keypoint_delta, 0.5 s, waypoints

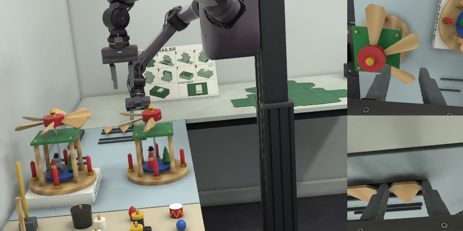R -210 629 2234, 1 77 -64, 100 0 2, 48. L -189 326 1629, 0 100 0, -100 0 -2, 40. Base. Camera 649, -2 26 96, 100 9 0

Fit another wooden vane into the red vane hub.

R502484497509499500484501500 L500500500500500500500500500 B500500500
